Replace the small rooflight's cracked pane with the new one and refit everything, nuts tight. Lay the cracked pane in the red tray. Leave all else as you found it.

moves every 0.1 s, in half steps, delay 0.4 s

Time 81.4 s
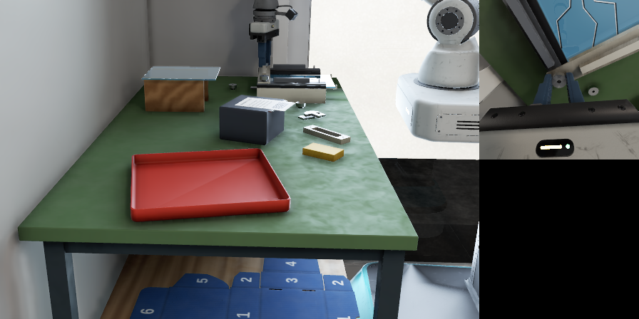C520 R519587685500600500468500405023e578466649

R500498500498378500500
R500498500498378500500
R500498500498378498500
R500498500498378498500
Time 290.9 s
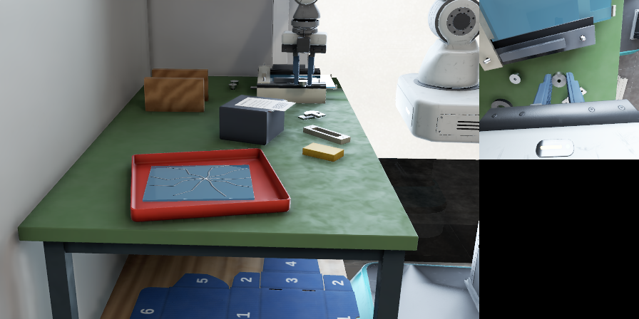C520 R542584625500600500600500493023e594451619

R515522517500424500500
R505516505500450500500
R502508500500474500500
hold
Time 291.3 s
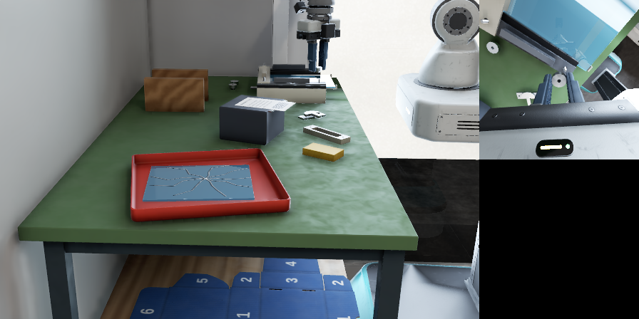C520 R552580635500600500576500566023e606447621

hold
R500500500
hold
R498502500
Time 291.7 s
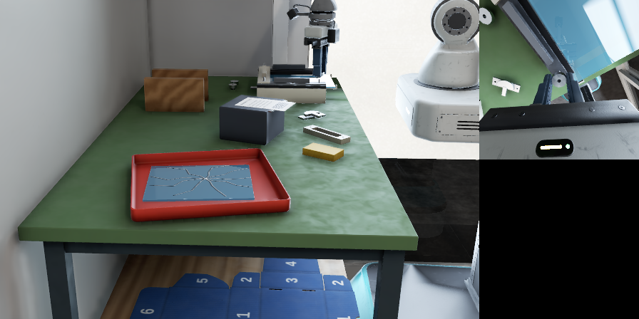C520 R554583637500600500551500586023e604448623

R500506500
R500508500
R500510500
R500510500
R500512500
R500512500
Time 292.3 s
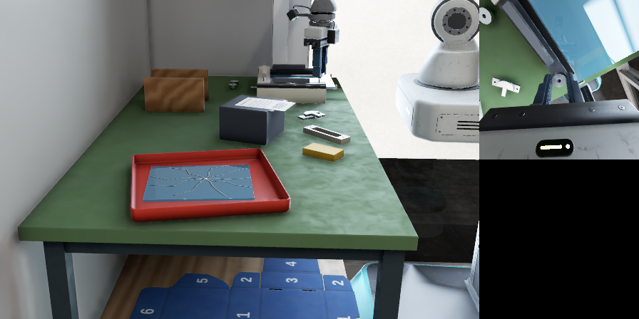C520 R554584637500600500551500586023e603448623

R500510500
R500500500
hold
hold
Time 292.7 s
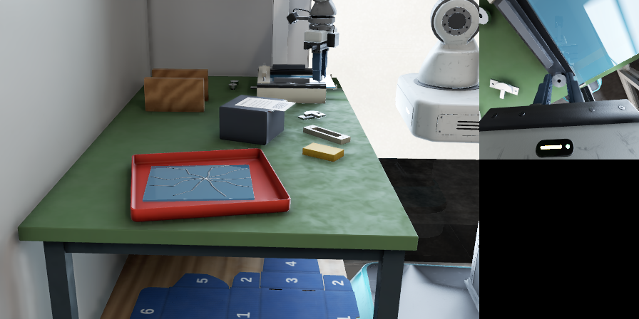C520 R554586637500600500551500586023e601449624

hold
hold
hold
R500500500502550500500
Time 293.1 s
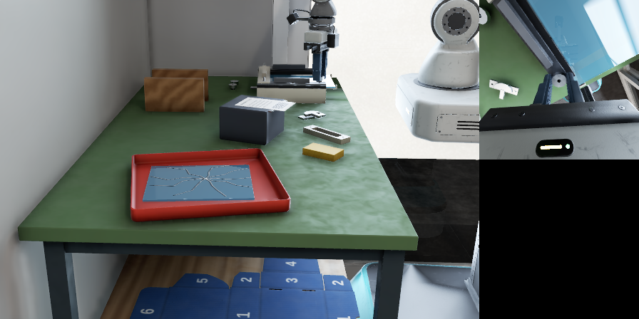C520 R554586637500600500551500586023e601449624

R500500500502598500500
R500500500502620500500
R500500500502622500500
R498500500502622500500
R498500500500622500500
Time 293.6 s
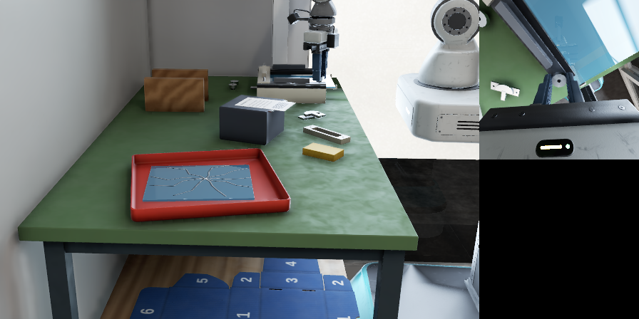C520 R554586637500600500562500579023e601449624

R498500500500622500500
R498500500502622500500
R498500500502620500500
R498500500500622500500
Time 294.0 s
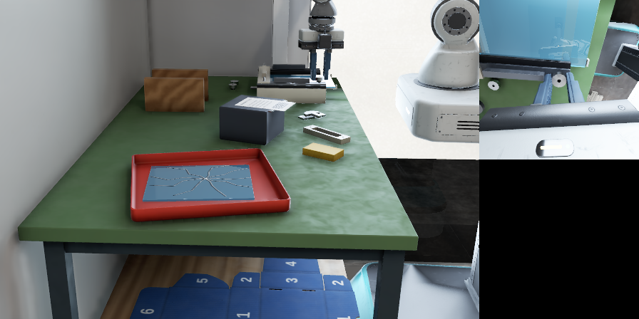C520 R554586637500600500600500502023e601449624

R498500500500622500500
R498500500502622500500
R498500500502622500500
R498500500502622500500
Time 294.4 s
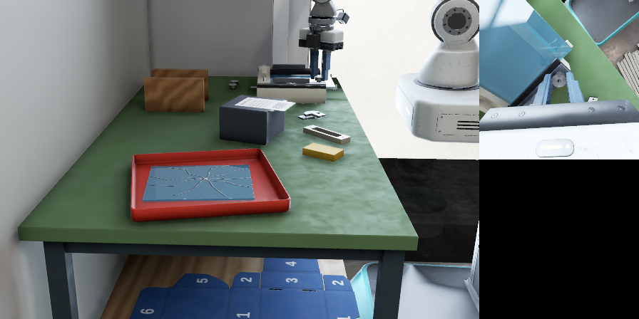C520 R554586637500600500565500424023e601449624

R498500500502622500500
R498500500502622498500
R498500500502622498500
R498500500500622498500
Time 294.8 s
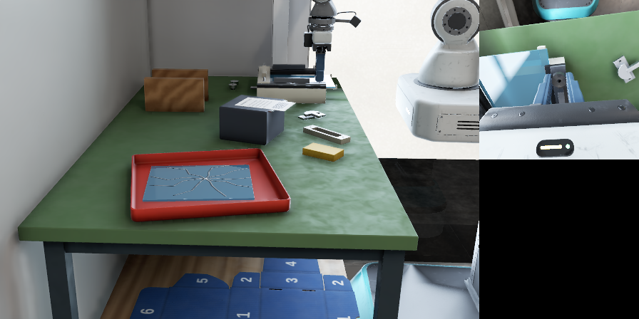C520 R554587637500600500483500402023e601449624

R498500500500622500500
R498500500500622500500
R500500500500622500500
R500500500500622498500
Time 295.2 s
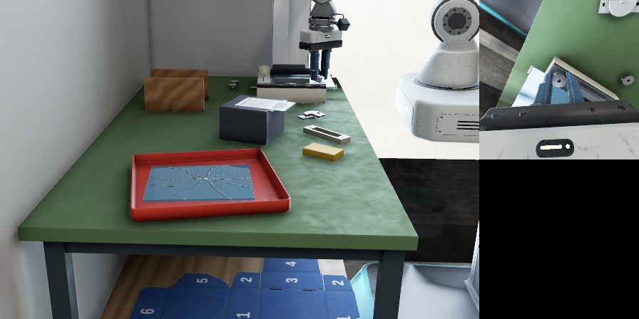C520 R554587637500600500419500442023e600449624

R500500500500622498500
R500500500500622500500
R500500500500622500500
R500500500500614498510
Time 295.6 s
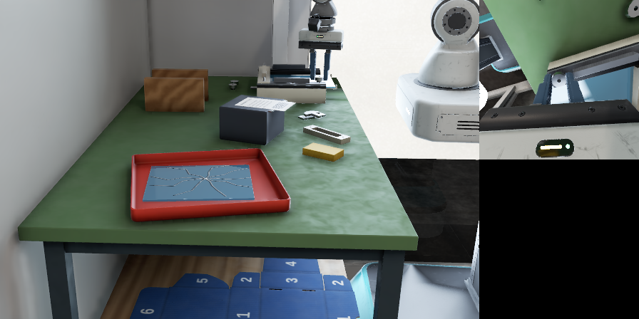C520 R554587637499600500407499537023e601449624

R500500500500572498505
R500500500500528500500
hold
R500500500500492500500
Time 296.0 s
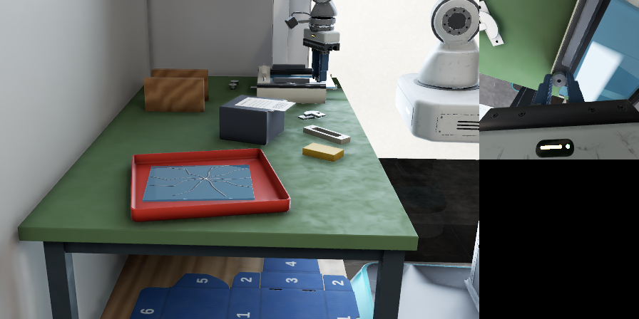C520 R554587637500600500470500595023e601449624

R500500500500450500500
R500500500500404500500
R500498500500382500500
R500498500500380500500
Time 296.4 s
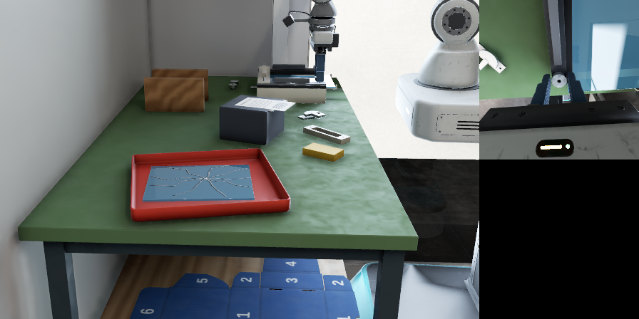C520 R554587637500600500502500600028e600449624

R500500500500378500500
R500500500498378500500
R500500500498378500500
R500500500500378500500
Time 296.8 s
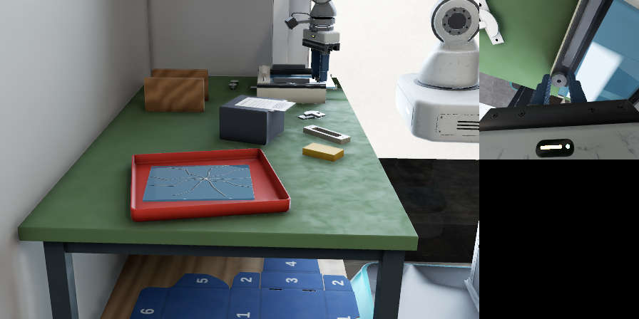C520 R554587637500600500448500585028e600449624

R500500500500378500500
R500500500498378500500
R500500500498378500500
R500500500500380500500
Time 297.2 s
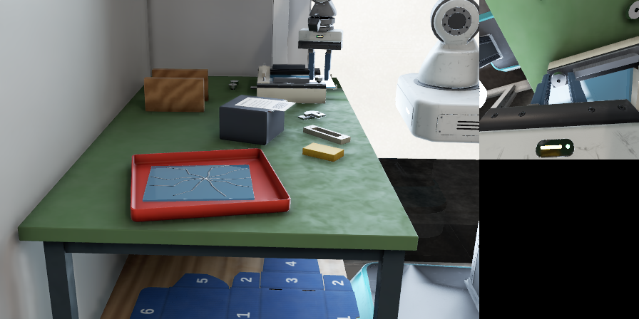C520 R553587637500600500401500514028e600449624

R500500500500380500500
R500500500500378500500
R500500500498378500500
R500498500498378500500
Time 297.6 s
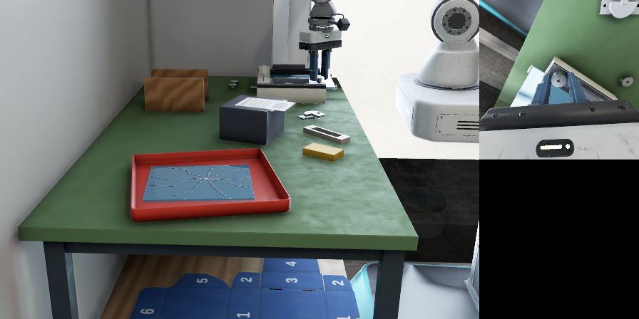C520 R554587637500600500420500440028e600449624

R500498500500378500500
R500500500500378500500
R500500500500378500500
R500500500500378500500
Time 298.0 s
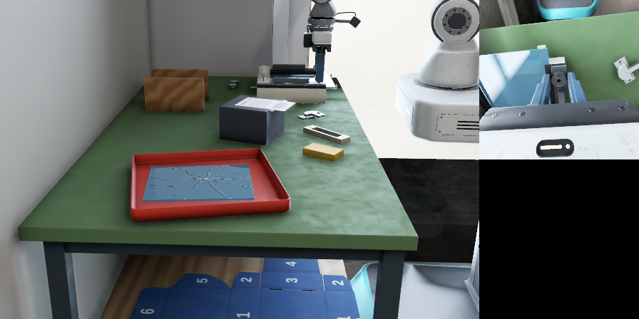C520 R553587637500600500506500400028e600449624

R502500500498378500500
R500500500498378500500
R500500502500378500500
R500500500500378500500
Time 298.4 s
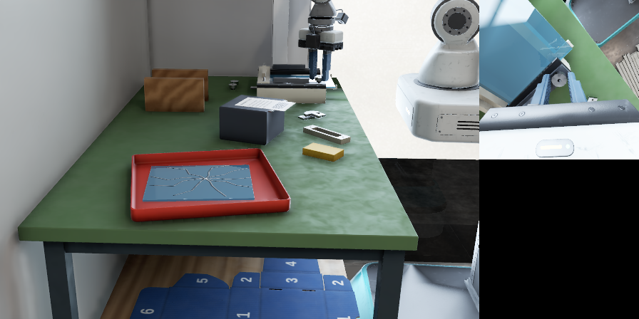C520 R553587637500600500581500442028e600449624

R500500498500378500500
R500500500498388500489
R500498500498428500500
R500498500500472500500
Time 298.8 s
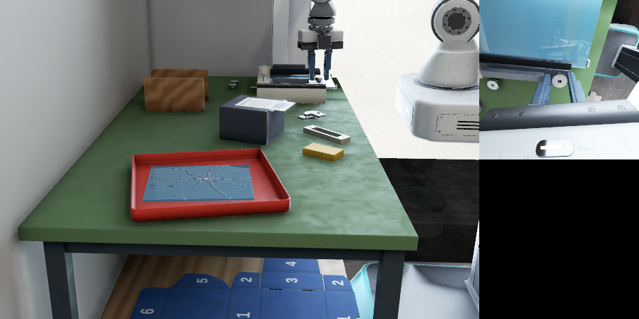C520 R553587637500600500597500526028e600449624

hold
hold
hold
hold
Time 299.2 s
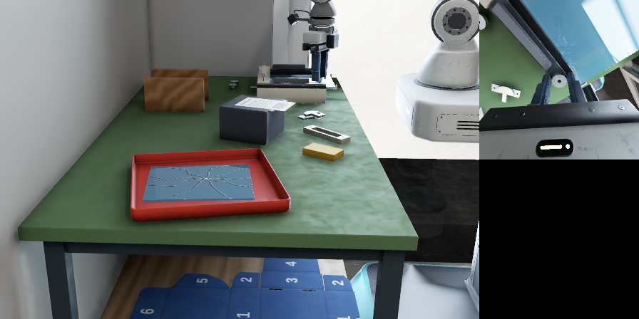C520 R554587637500600500556500583028e600449624

hold
R500500500500550500500
R500500500500598500500
R500500500502620500500
R500500500502622500500
R500500500502622500500
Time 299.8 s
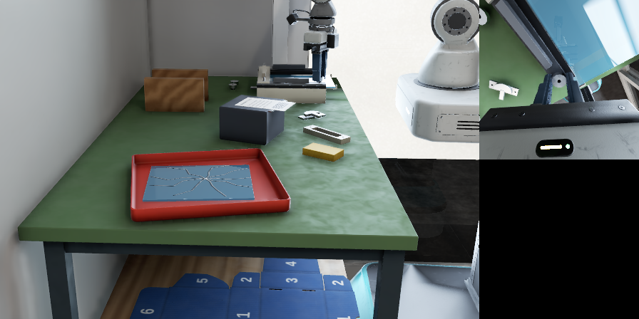C520 R554587637500600500551500586022e600449624

R500500500502622500500
R498500500502622500500
R498500500500622500500
R498500500500620500500
